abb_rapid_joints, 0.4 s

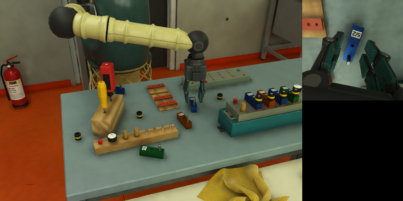R joints 105 13 76 90 105 79 -88, 730 148 54, 0 0 -100, 30 95 0, 42. Torso joints 555. Base. Camera 1681 -320 677, -82 25 -52, 30 95 -2
MoveAbsJ [104.7,12.5,75.8,90.3,104.8,79.2,-88.0], vmax, fine, tool0;
g_MoveTo 42.4;
Set_torso [555.0];
Set_base [0.0,0.0,0.0];

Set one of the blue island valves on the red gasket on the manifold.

MoveAbsJ [103.3,12.3,74.7,90.6,103.4,77.5,-87.1], vmax, fine, tool0;
